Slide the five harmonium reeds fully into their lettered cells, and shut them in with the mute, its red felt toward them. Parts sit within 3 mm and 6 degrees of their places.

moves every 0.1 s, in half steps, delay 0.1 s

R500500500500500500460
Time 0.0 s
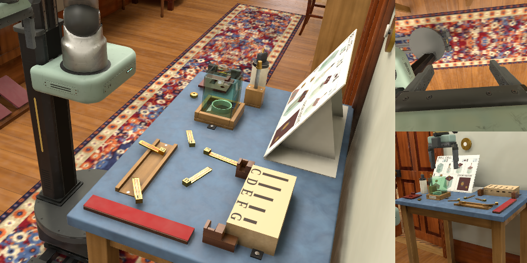C533 R404608481500600500465500407110e418526567

R521508502499500497460
R551524503497502493460
R582538504497504491461
R603546509493504488500
R614550509493504486500
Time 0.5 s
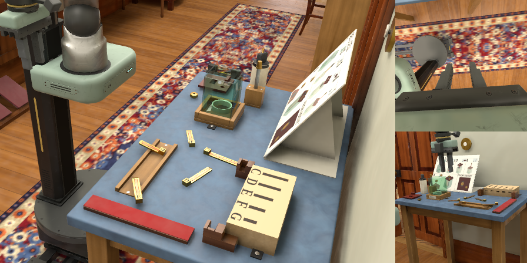C533 R417615482505600498463500407031e419526568

R617550509493504486500
R615552508495504487500
R615552508495504487500
R615552508493504486500
R615552508494506484500
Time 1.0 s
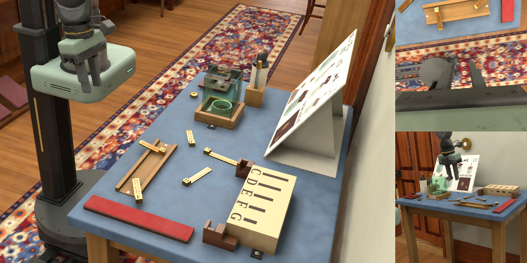C533 R450629484518598491459499409031e423526567

R615550508494506484500
R615552508493504486500
R617552509493504486500
R615550508493504486500
R615550508493504486500
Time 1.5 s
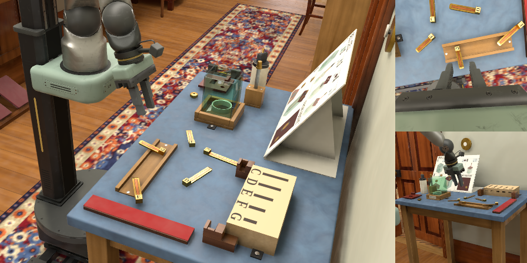C533 R482644487530594484455500411031e432529558

R616550506491504484500
R616552506491504484500
R615550508492504487500
R593554505493504488500
R559558501
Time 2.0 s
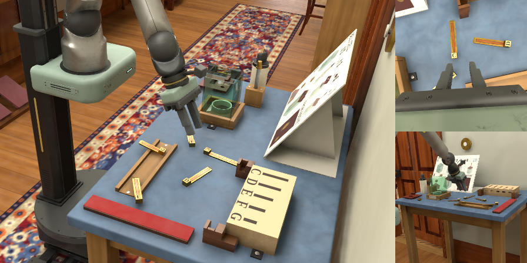C533 R514658489541588477451500413031e446537546

R526544498498502496500
R512518501
hold
hold
R498504499
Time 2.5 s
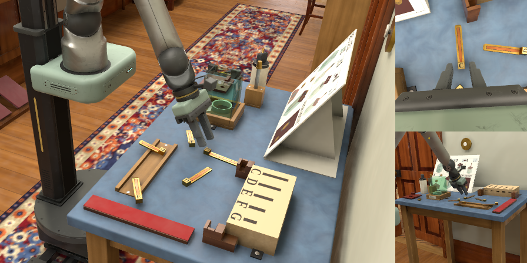C533 R519665490543587475450500413031e450543538

R500518500
R501532498501498498500
R501532498
R500524500
R502512501
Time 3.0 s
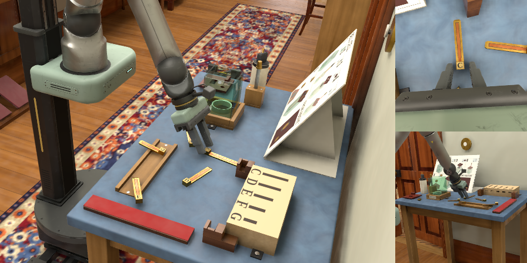C533 R519672489544586476451501413031e449547532

hold
hold
R500500500500500500468
R500500500
hold
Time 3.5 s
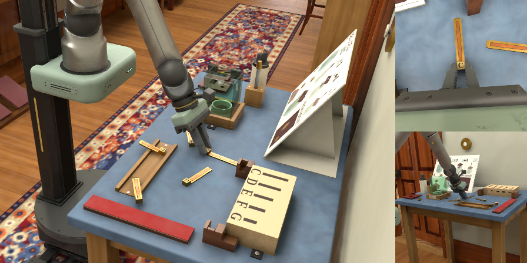C533 R519673489544586476451501413015e449548531

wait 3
R500468500
R499440494
R491434470500494500500
R485446439500488500500
R477474412500484500500
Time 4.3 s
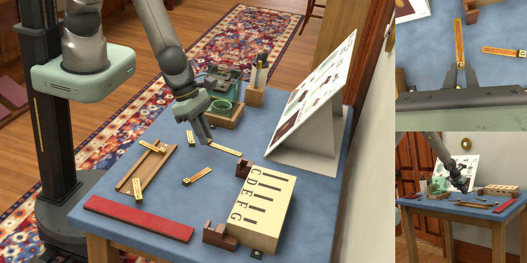C533 R519662487544586476453500412015e448543538

R478502403498482499500
R499528427498486499500
R518538462
R519528486
hold
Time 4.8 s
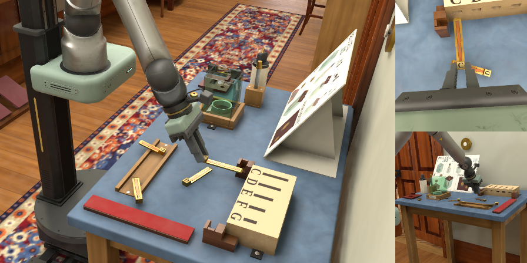C533 R517664467547586482464500407015e445551525

hold
hold
R513500495
R527500489
R536500486
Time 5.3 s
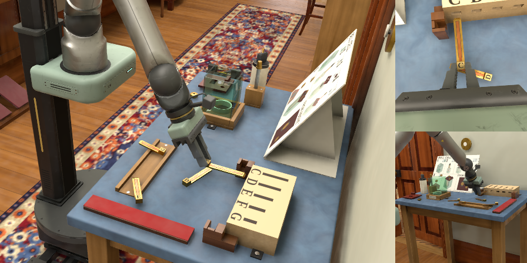C533 R519665466547586482464500407015e446552524

R543498486
R555500479
R564500476
R564500476
R558500479
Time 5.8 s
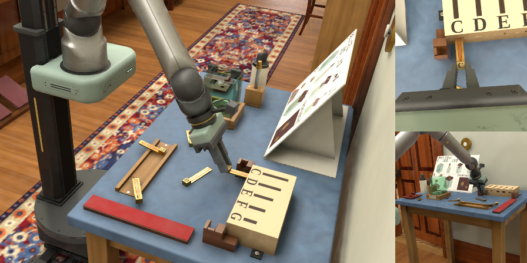C533 R532665461547586482464500407015e457558524

R543500483
R526500491
R511500495
hold
hold
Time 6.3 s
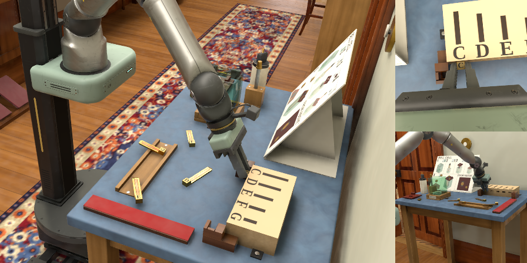C533 R542665457547587482464500407015e464564523

R504500498500500500510
R504500498500500500507
hold
hold
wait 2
R487478505500502500510
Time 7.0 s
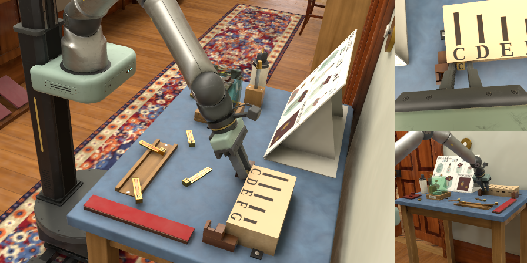C533 R542665457547587482464500407022e464564523

R471458514504506505500
R456466533515522517500
R450492553526538532500
R447504561535546538500
R444506561536550539500
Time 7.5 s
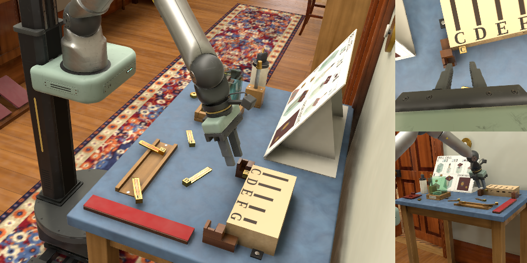C533 R534659464532593486449504414032e467557533

R445508564539550538500
R449508569543550536500
R449508569545550533500
R451506569545550530500
R453504570547550527500
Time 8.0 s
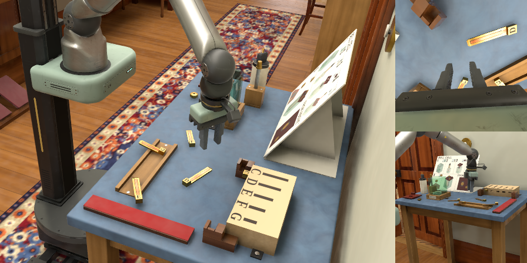C533 R519661482499599516414508450032e476560539

R456506565546546524500
R470522545535532516500
R485538526520518509500
R494528513509508504500
hold
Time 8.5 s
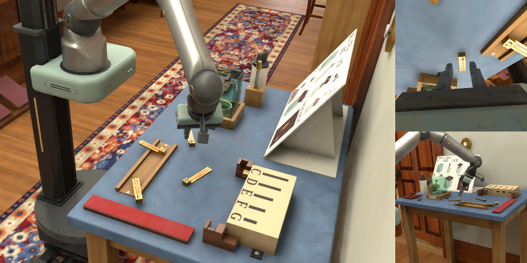C533 R510666496494587550401501485032e476566533

R500500500
hold
R500502500
R500514500499500502500
R498526499498500503500
R498524499
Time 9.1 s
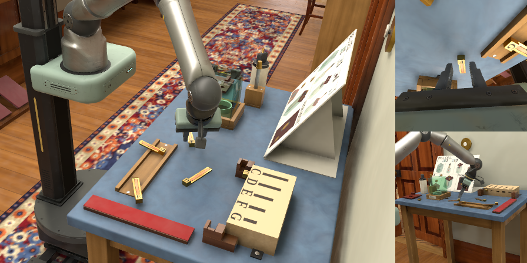C533 R510668497493586550401501486032e477567532

R499518502
hold
hold
R500500500500502500468
hold
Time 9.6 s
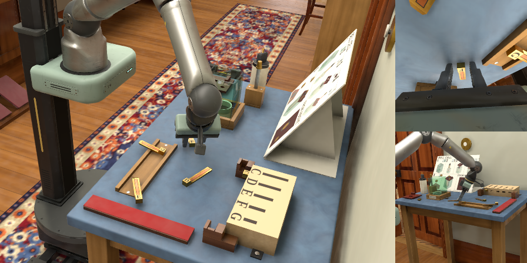C533 R510672497492586550401499486032e478569532

hold
hold
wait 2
R501470498
R501444491500506500500
R501450469500532500500
